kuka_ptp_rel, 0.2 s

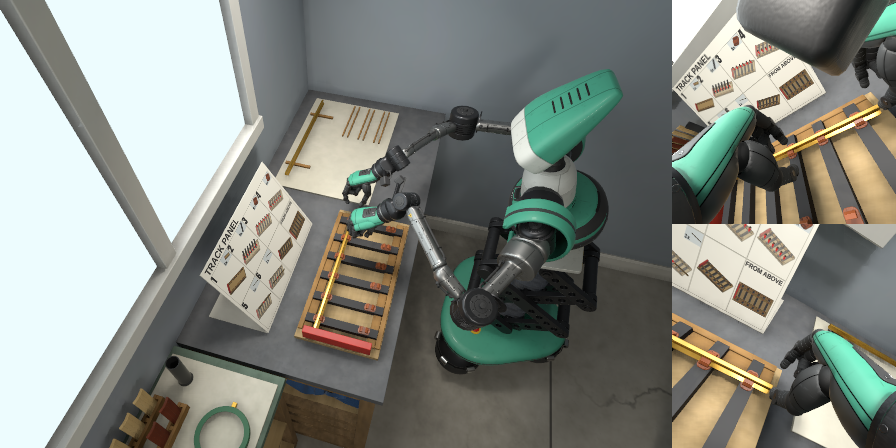R joints 102 -1 -80 69 51 -69 69, 634 176 892, 4 23 -97, 99 12 7, 17, tips 15 25 124, 15 70 125, 6 43 71, -10 40 62, -21 39 57. L joints 85 72 -54 118 56 -83 53, 567 316 931, 9 4 -100, -97 -23 -10, 18, tips 14 -24 125, 15 -70 126, 6 -43 74, -10 -40 66, -21 -39 59. Torso joints 137. Base. Camera 326 1091 2046, 23 -56 -80, -93 -38 0

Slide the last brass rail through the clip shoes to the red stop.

R: PTP_REL {A1 0.08, A2 5.92, A3 0.97, A4 3.11, A5 0.30, A6 -0.40, A7 -3.50}
R: GRIP(17.8)
R: SET_ring({ring_x 0.1, ring_y -0.2, ring_z 1.6})
L: PTP_REL {A1 0.86, A2 -9.38, A3 -1.50, A4 -5.81, A5 -3.74, A6 0.47, A7 0.70}
